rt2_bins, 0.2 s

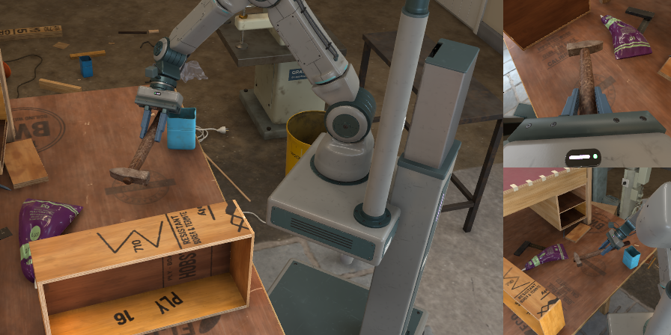R 508 214 137, -17 69 -70, 97 22 -1, 29. Camera -343 1425 1137, 34 -73 -59, -89 -46 6

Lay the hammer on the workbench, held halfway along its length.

0 165 121 117 128 128 128 255
